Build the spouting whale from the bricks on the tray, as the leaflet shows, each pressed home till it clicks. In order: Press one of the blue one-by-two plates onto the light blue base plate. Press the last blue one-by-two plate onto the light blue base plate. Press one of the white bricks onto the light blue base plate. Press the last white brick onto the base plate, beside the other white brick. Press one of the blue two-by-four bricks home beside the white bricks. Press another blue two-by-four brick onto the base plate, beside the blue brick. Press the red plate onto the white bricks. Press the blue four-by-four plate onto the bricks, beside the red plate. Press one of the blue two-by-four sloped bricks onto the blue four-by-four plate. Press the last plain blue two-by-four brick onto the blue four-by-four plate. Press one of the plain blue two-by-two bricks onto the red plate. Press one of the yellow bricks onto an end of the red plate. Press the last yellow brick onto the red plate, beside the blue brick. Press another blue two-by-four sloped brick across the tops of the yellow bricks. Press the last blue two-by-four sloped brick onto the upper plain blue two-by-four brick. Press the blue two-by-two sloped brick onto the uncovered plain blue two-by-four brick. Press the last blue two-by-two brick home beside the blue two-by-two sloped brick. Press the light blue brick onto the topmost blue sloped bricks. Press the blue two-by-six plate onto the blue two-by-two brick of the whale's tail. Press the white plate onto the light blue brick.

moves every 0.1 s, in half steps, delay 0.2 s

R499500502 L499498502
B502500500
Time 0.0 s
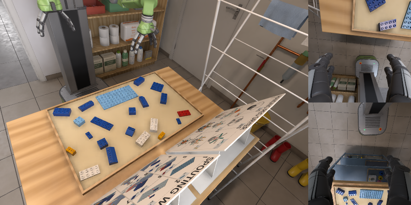C546 R392598457500600500574500568126t518426647i518574647m482574647r482426647e346563513 L502614473500600500427500432126t518574647i518426647m482426647r482574647e456566533

B508498499
B516497497
B525495496
B532494495
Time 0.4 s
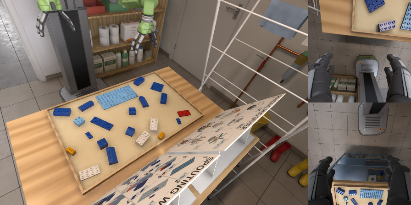C546 R393597456500600500574500567126t518426647i518574647m482574647r482426647e348563510 L503613471500600500426500432126t518574647i518426647m482426647r482574647e458566529

R504502493 B539492494
B545491493
B549490492
B552489491
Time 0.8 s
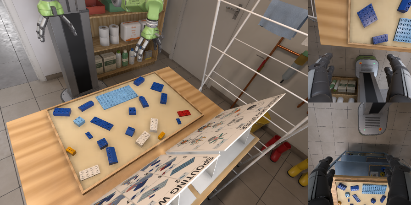C546 R400598440500600500575500566126t518426647i518574647m482574647r482426647e356563497 L511614453500600500425500434126t518574647i518426647m482426647r482574647e466566514

B554489491
B556489491
B556489491
B554489491
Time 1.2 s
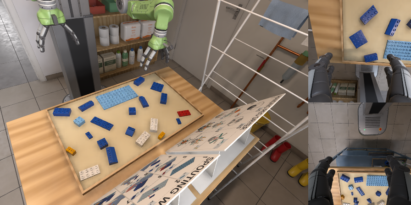C546 R409598419500600500577500564126t518426647i518574647m482574647r482426647e366563477 L520614429500600500424500436126t518574647i518426647m482426647r482574647e477566491

B552489492
B548490493
B543491493
B537493494
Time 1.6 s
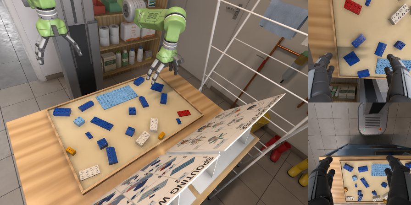C546 R418598398500600500578500562126t518426647i518574647m482574647r482426647e376563457 L529614406500600501422500437126t518574647i518426647m482426647r482574647e487566469

B530494495
B523496496
B515497497
B507499499
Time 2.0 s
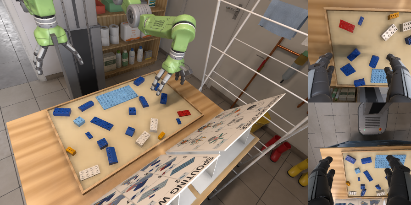C546 R423598386500600500579500561126t518426647i518574647m482574647r482426647e382563446 L534614391500600501421500439126t518574647i518426647m482426647r482574647e493566455

hold
hold
hold
hold
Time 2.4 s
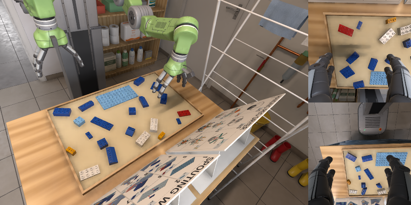C546 R423598385500600500579500561126t518426647i518574647m482574647r482426647e382563444 L535613390500600500421500439126t518574647i518426647m482426647r482574647e494566454

hold
hold
hold
hold
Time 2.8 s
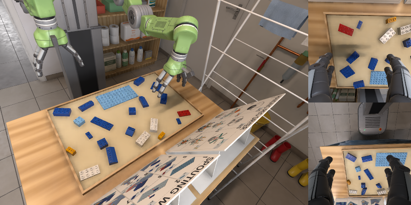C546 R424598384500600500579500561126t518426647i518574647m482574647r482426647e383563444 L535614390500600500421500439126t518574647i518426647m482426647r482574647e494566453

hold
E503505
E513526
E529556
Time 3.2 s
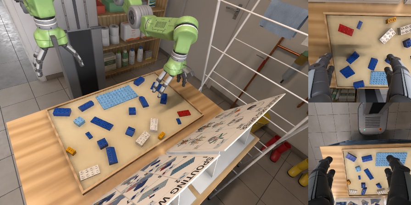C546 R423598385500600500579500561126t518426647i518574647m482574647r482426647e383563444 L535614390500600500421500439126t518574647i518426647m482426647r482574647e494566453

E542583
E548593
E541581
E527552
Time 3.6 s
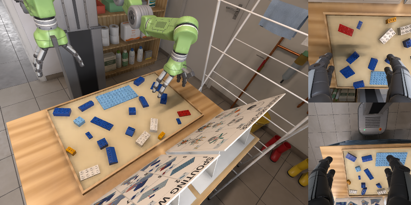C546 R423598384500600500579500561126t518426647i518574647m482574647r482426647e383563444 L535614390500600500421500439126t518574647i518426647m482426647r482574647e494566453

hold
hold
hold
hold
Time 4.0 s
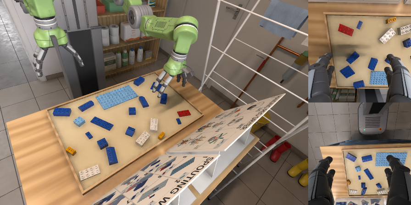C546 R423598385500600500579500561126t518426647i518574647m482574647r482426647e383563444 L535614390500600500421500439126t518574647i518426647m482426647r482574647e494566453

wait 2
R499500502 L499500502
R499510502e501510498 L499510502e501510498
R499526502e501526498 L499524502e501526498
R499540502e501542498 L499540502e500540500
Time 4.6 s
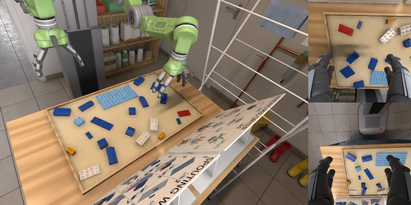C546 R423599384500600500579500561126t518426647i518574647m482574647r482426647e383564444 L535615390500600500421500439126t518574647i518426647m482426647r482574647e494567453

R499550502e501552498 L499550502e500548500
R499554502e501554498 L499554502e500550500
R499548502e501548498 L499548502e501546498
R499542502e501544498 L499542502e501544498
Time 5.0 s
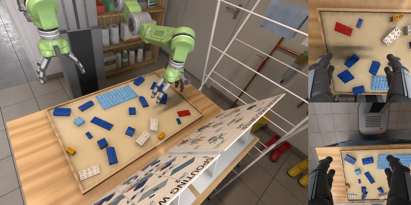C546 R423609384500600500579500561126t518426647i518574647m482574647r482426647e383574444 L535625390500600500421500439126t518574647i518426647m482426647r482574647e494577453

R499538502e501538498 L500536503e501542498
R500528503e501528498 L500526503e502536497
Re501514498 L499510502e501518496
Le502504497
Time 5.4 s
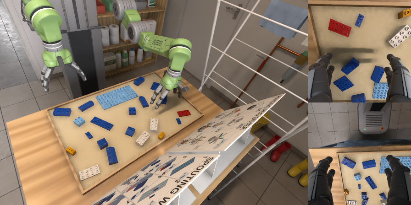C546 R424618384500600500579500561126t518426647i518574647m482574647r482426647e383582444 L535633390500600500421500439126t518574647i518426647m482426647r482574647e494586453

hold
hold
hold
hold
hold
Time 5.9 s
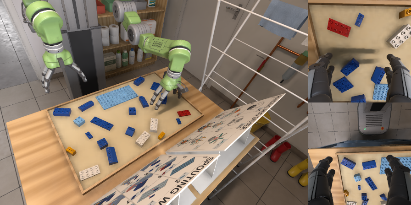C546 R424618384500600500579500561126t518426647i518574647m482574647r482426647e383583444 L535634390500600500421500439126t518574647i518426647m482426647r482574647e494586453

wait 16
R507510490t500503500i500497500m500497500r500503500 L501498498500490500500t500497500i500504500m500504500r500496500
R517524475498498499500t500509500i500491500m500491500r500509500 L505498494502476501500t500491500i500509500m500509500r500491500
R536544450497496498500t500512500i500488500m500488500r500512500 L511498486502452504500t500488500i500512500m500512500r500488500
R552560426495494496500t500510500i500489500m500489500r500511500e543546437 L517498478504432505500t500490500i500511500m500511500r500489500e513492487
R566566407494492495500t500507500i500489500m500489500r500511500 L522498471504414508500t500493500i500511500m500511500r500489500
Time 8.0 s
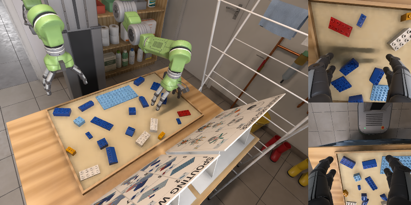C546 R426621381500600499579500562118t518433647i518567647m482567647r482433647e386588438 L536633389499600501429500429119t518568647i518433647m482433647r482567647e496586451

R574562398494492495500t500505500i500489500m500489500r500511500 L524500468503402510500t500494500i500511500m500511500r500489500
R577540393492492494500t500505500i500489500m500489500r500511500 L524498468501396508500t500495500i500511500m500511500r500489500
R576522395492492491500t500506500i500489500m500489500r500511500 L523502470500394510500t500494499i500511499m500511499r500489499
R570508405492494491500t500507500i500489495m500489495r500511495e553484422 L523502470497394510500t500493500i500511495m500511495r500489495e519494489
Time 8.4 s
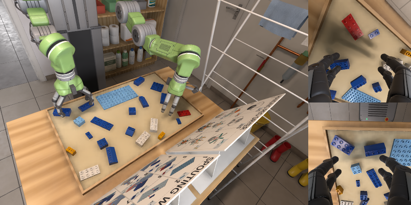C546 R441635360502600497575500566094t518443647i518553647m482553647r482447647e399596420 L540634382492600501488500401094t518557647i518447647m482447647r482553647e502582444

R559500420492494494500t500508500i500489491m500489491r500511491 L524502473495394509500t500492500i500512490m500512490r500488490
R541496443t500509499i500488485m500488485r500512485 L522504471495394506500t500491499i500513485m500513485r500487485
R525498464495498496500t500509495i500489488m500489488r500511488 L522506471494396505500t500491495i500511489m500511489r500489489
R511498483t500509492i500490493m500490493r500510493 L520508470491396505500t500491492i500510494m500510494r500490494
